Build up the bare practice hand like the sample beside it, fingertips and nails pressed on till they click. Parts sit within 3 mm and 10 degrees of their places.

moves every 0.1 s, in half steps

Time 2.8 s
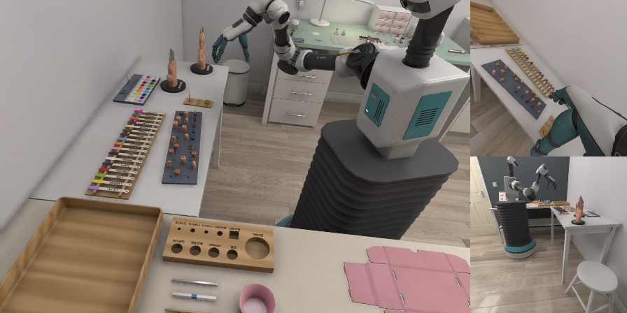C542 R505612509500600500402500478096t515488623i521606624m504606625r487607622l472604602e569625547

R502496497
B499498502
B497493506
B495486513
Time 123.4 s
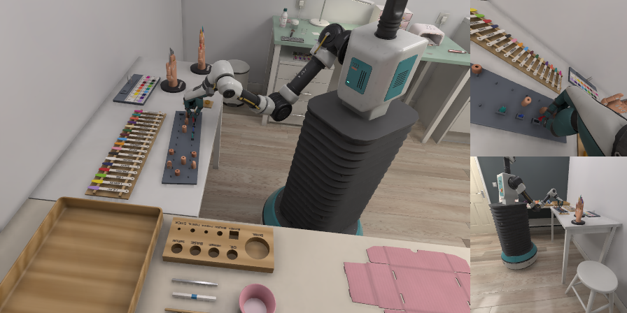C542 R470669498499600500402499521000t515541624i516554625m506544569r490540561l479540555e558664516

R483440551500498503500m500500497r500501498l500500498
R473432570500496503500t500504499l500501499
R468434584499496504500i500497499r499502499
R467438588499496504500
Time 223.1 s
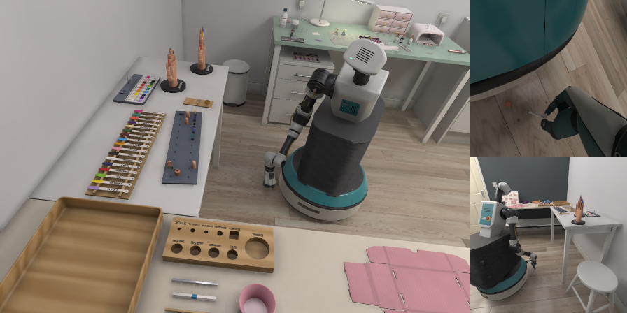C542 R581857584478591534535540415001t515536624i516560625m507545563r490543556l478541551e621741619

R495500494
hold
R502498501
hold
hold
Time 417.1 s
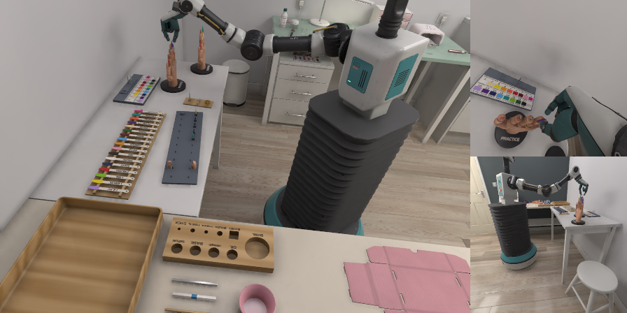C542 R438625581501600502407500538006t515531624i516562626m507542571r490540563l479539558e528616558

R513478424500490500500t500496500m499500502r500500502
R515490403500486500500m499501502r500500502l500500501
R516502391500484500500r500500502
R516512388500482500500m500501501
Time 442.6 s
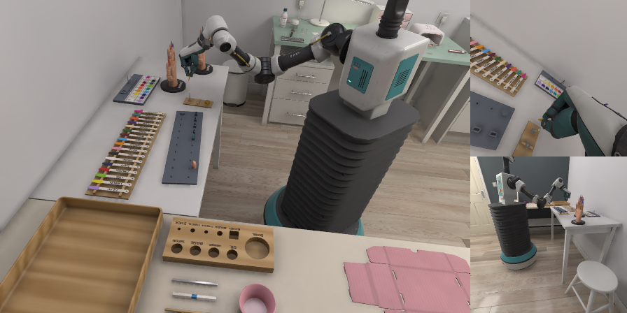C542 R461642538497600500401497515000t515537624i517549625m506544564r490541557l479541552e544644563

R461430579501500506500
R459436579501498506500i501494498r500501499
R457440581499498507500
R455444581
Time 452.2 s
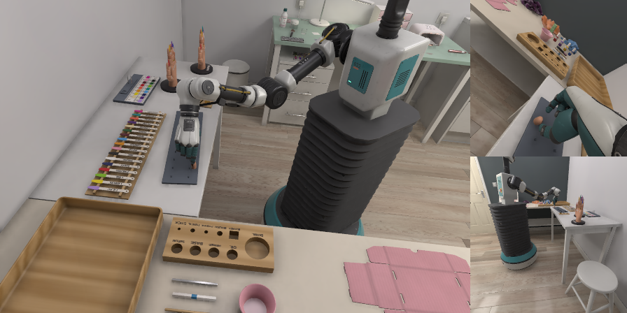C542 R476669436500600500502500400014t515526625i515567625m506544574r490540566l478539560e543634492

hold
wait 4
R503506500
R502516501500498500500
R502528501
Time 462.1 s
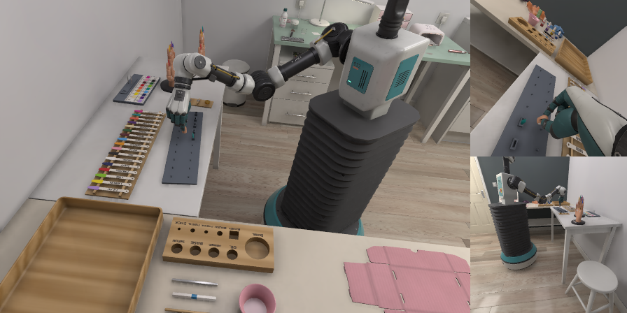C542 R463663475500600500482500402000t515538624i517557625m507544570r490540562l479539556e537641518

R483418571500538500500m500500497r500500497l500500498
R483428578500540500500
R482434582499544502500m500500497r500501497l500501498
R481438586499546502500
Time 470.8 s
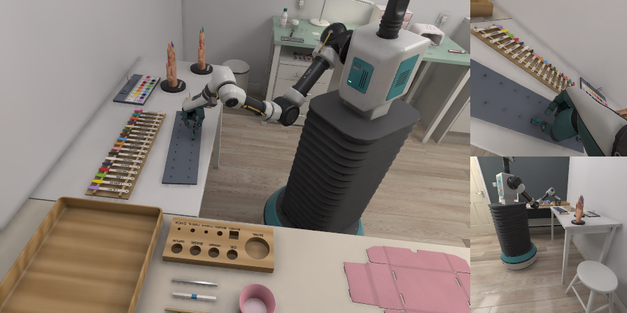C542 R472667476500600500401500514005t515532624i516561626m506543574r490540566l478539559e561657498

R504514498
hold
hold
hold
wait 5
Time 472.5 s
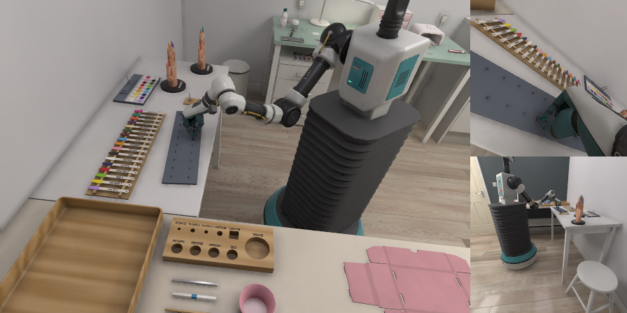C542 R472673476500600500401500513000t515537624i516554626m506543574r490540566l478539559e563660500

Rt500504500i501496499
Rt500501500
Rt500505498i501494498m500500499r500500499l501500499
Rt501509496i502489496m500500497r500500497l501500497
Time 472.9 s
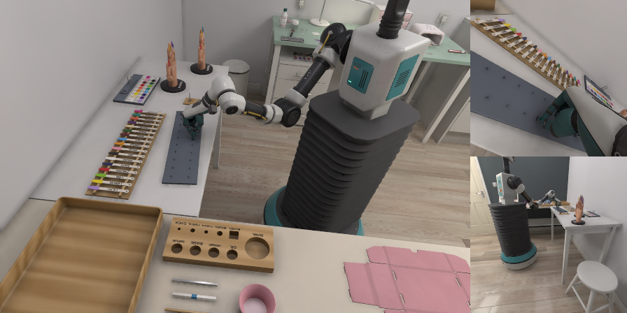C542 R472673476500600500401500513000t515538624i517552626m506543573r490540565l479539559e563660500

Rt501511496i502487496
Rm500500497r500500497l501500497
R503490500m500500497r500500497l501501498
R503480500m500500497l501500498
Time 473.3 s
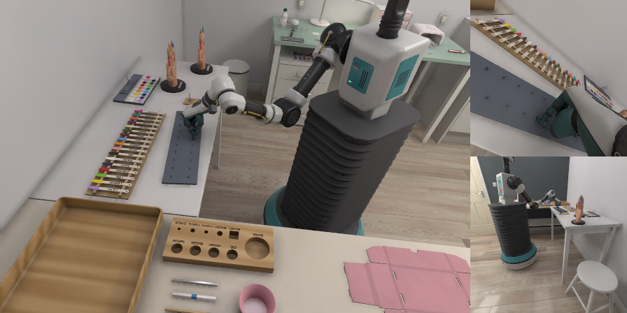C542 R472673476500600500401500513000t515538624i517551625m506544569r490540561l479540555e563660500

R500466503i501490496m500500497r500500497l500500498
R500452510
R495440529m500500497r500501497l500500498
R488430551
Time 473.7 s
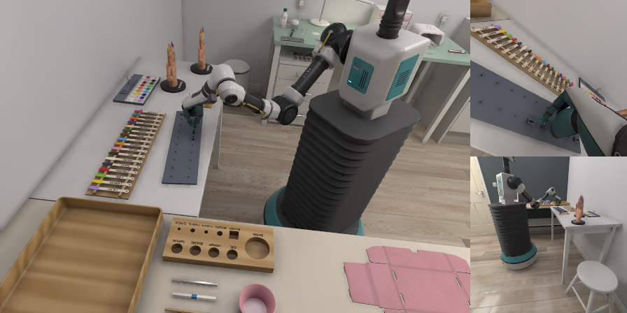C542 R471663480500600500401500513000t515538624i517551625m506544566r491540558l479539553e559657500

R483430571500502503500m500500497l500501498
R481430579m500501498r499501499
R481436584
R479438585500500503500
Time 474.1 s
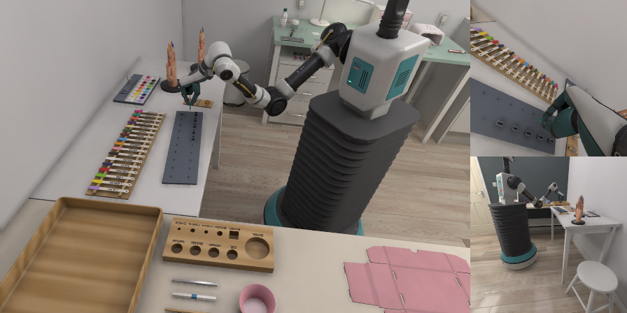C542 R466650497498600500401498514000t515538624i517551625m506544563r490541557l479540552e550654511

R478442590t502511496m500501499r500501499l500501499
R478446590500502503500
R478448590500502503500
R477448591500502503500
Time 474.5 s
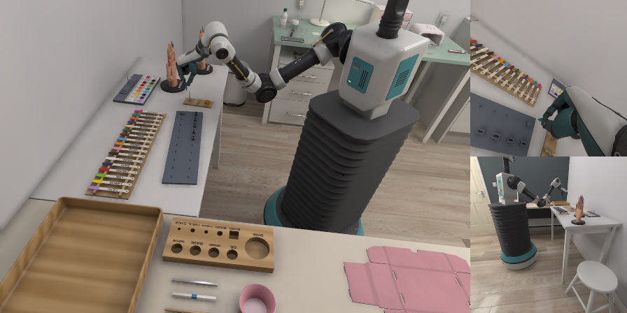C542 R461640515497600500401497515000t516539624i517551625m506545563r490542556l478541551e541649528

R479450592500502503500
R478450594
R476454593499500504500
R476456593499500504500
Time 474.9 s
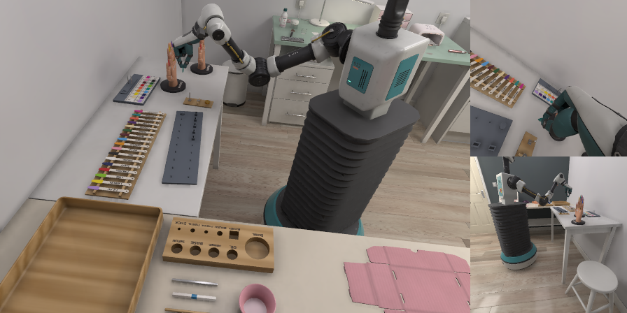C542 R456632532495600500401495515000t516539624i517551625m506545563r490542556l478541551e537641547

R475458594502502504500
R473458593
R473460593500502503500
R472462595499500504500
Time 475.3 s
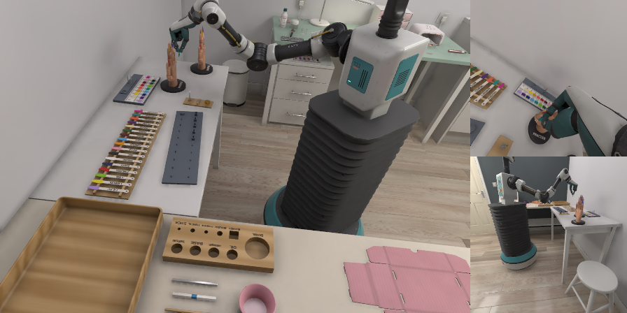C542 R449623554493600500402493516000t516539624i517551625m506545563r490542556l478541551e536631563

R472466592
R470470591500502503500
R473478578500502503500
R472488565
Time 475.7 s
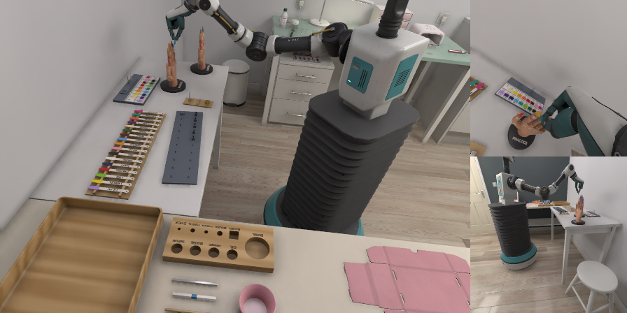C542 R443619572492600500402492517000t516539624i517551625m506545563r490542556l478541551e535622569

R477500546
R487510523
R494514508
R502508501
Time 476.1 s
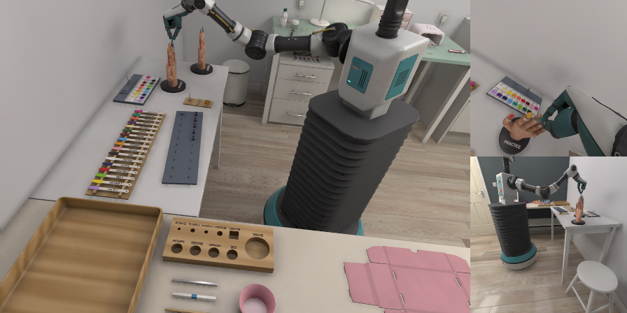C542 R439621577491600500402492517000t516539624i517551625m506545563r490542556l478541551e534620569

R504502498
R504496498
hold
hold
hold
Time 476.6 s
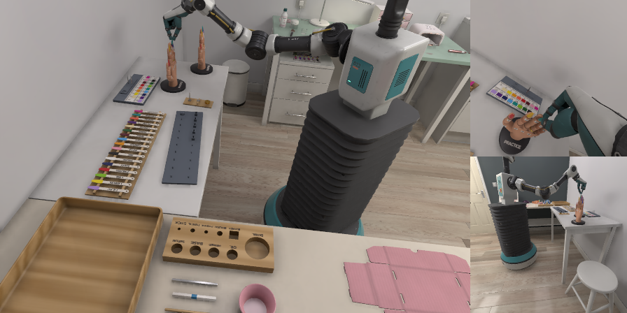C542 R440622577491600500402491517000t516539624i517551625m506545563r490542556l478541551e534621569

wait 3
R500496500
R496496502502498497500
R493498499501498496500
R494500498
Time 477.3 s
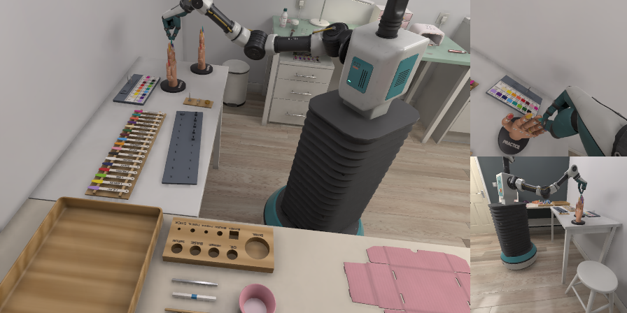C542 R439622577493600501402493516000t516539624i517551625m506545563r490542556l478541551e532619566

R498502499
R503502500
R504506501
R503508500
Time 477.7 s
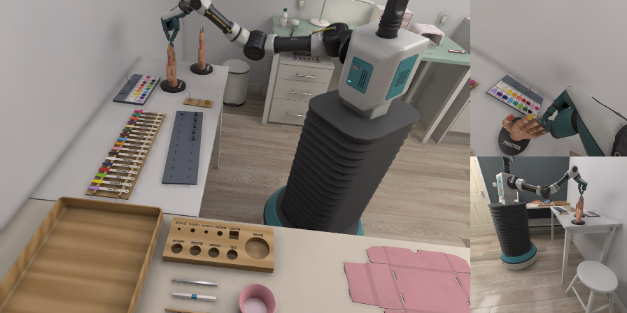C542 R438623577493600501402493516000t516539624i517551626m506545563r490542556l478541551e532620566

R504506498
R504504498
R503496500
hold
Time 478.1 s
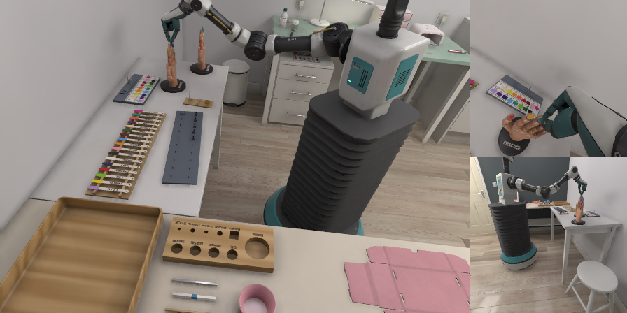C542 R438624577493600501402493516000t516539624i517552626m506545563r490542556l478541551e533620566

hold
hold
hold
hold
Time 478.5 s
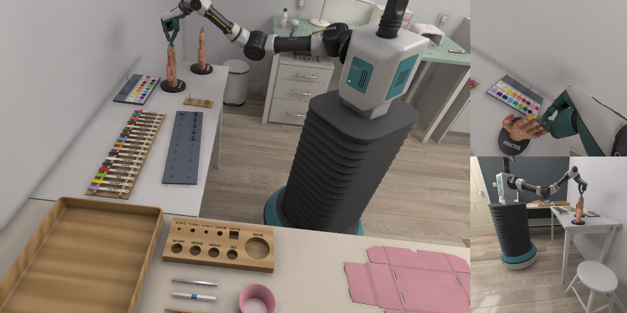C542 R438624577493600501402493516000t516539624i517551626m506545563r490542556l478541551e532620566

R504498498t502513496i502487495r500501500
R504500498500502500500t503520492i504480491m500500501
R504504498t503521491i504478490
R504510498500502500500
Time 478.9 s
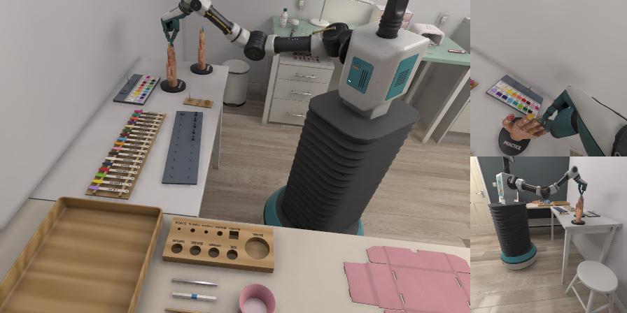C542 R438624577493600501402493517000t516540624i517551626m506545563r490543556l478541551e533620566

R503514500m500500499
R503518500i504477489
R501518498
R501516498
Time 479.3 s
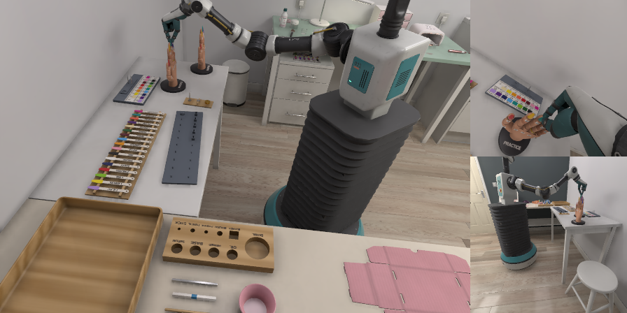C542 R438625577492600501402492517000t515540623i517552626m506545562r490543556l478541551e533621567

R501508498
R501498498
R501494498
R501492498
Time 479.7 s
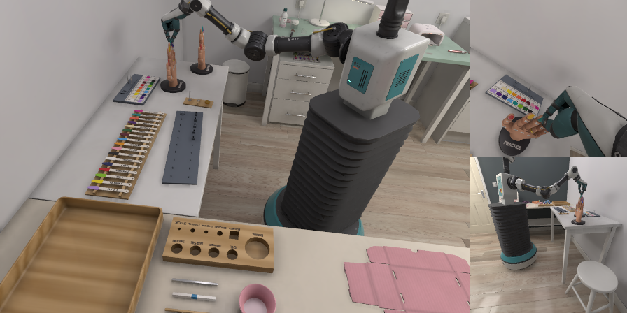C542 R438624577493600501402493517000t515540623i517551626m506545562r490543556l478541551e533620566

R504492498
R504492498
hold
hold
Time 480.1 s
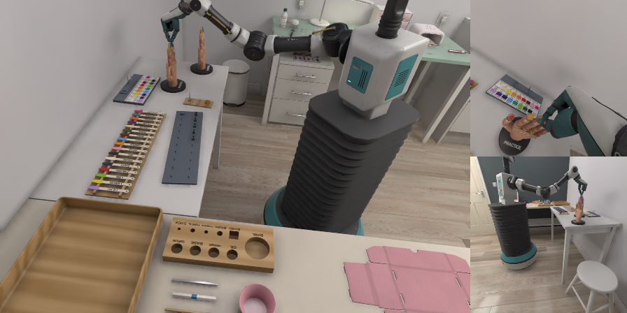C542 R438624577494600501402494517000t515540623i517551626m506545562r490543556l478541551e532620566

R504494498t502511496i502488495
R506496499t500501500i500499500
Rt500498500i500502500
R503498500t500496500i500504500
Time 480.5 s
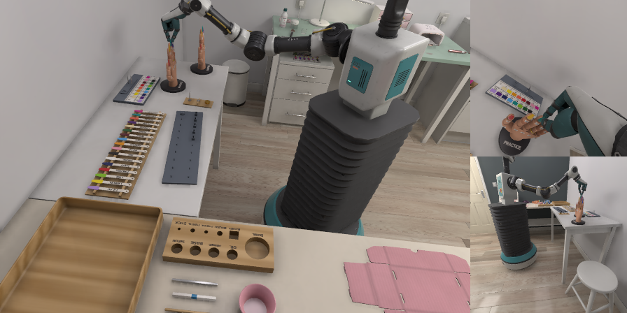C542 R438624577493600501402493517000t515538624i517553626m506545562r490543556l478541551e533620566

Rt500493500i499510499m500499503r500499502l500499501
Rt500492500i498513499m500499506r500498504l500498505
Rt500496500i499509498r500499503
R506496499t500500501i499503500r500499506
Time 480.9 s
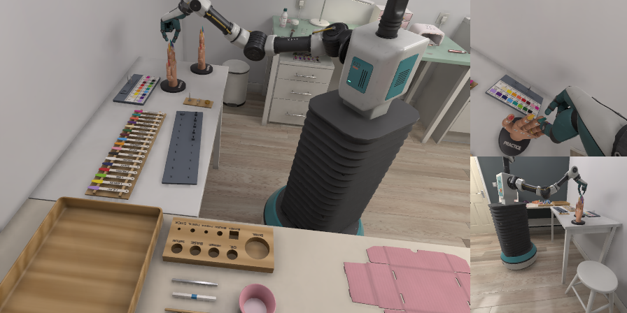C542 R437624577493600501402493517008t515530624i516563625m506544568r490541559l478539555e532620566

R507488498500498500500i500499501m500498504l501500502
R509474495500494500500m500499504r500499505
R519462482501482498500t500486500i500513500m500500505r500500502l501500502
R533456465500464497500t500478500i500522500m500500502r500500502l500500502
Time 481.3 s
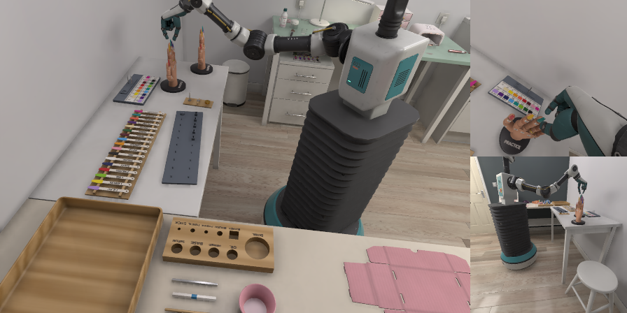C542 R439621575494600501401494512010t515529625i516565626m506543572r490540565l479539557e532619566

R547462450501448496500m500500502
R553470445501440496500l500500502
R555478442501436496500
R554484441501438493500
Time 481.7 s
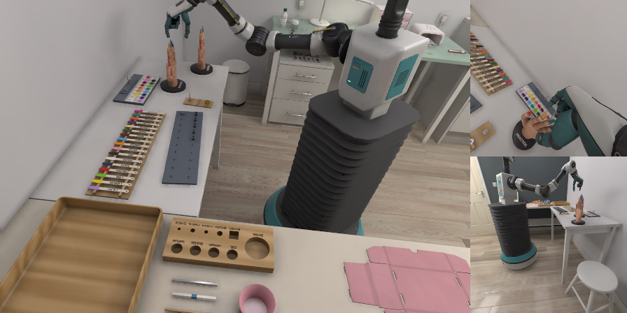C542 R448615565497600500404497473039t515510625i516584626m506543574r490540566l479539559e535617573

R553492442501444493500i499500500
R547502446501454496500
R538512461500468497500
R524518476498484499500
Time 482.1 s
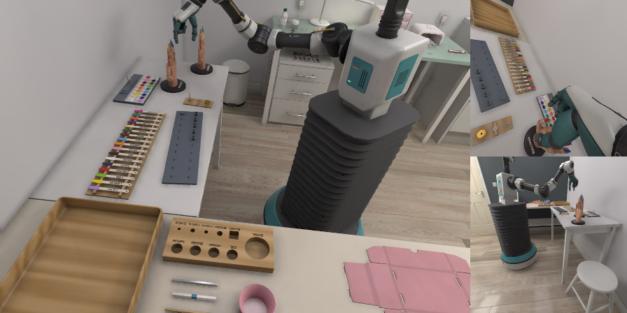C542 R457615554500600501418500443039t515509625i515584626m506543574r490540566l479539559e538617577

R513516490498494499500
R505510496
hold
hold
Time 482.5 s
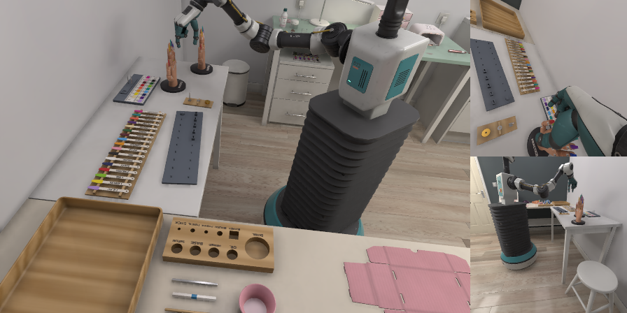C542 R458618553500600500419501441039t515509625i515584626m506543574r490540566l479539559e540617580

R504498498
hold
hold
hold
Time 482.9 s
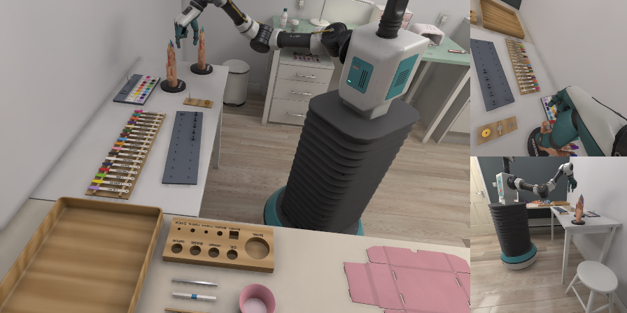C542 R459618553500600500419501441039t515509625i515584626m506543574r490540566l479539559e540617580

hold
hold
hold
hold
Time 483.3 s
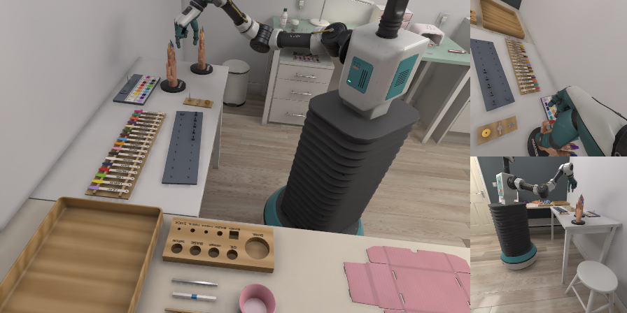C542 R459618553500600500419501441039t515509625i515584626m506543574r490540566l479539559e540617580

hold
hold
hold
hold
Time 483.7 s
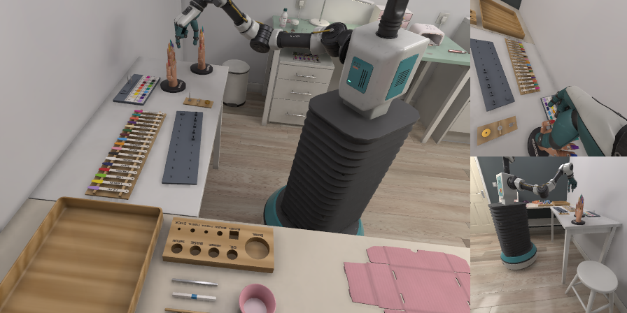C542 R459618553500600500419501441039t515509625i515584626m506543574r490540566l479539559e540617580

done
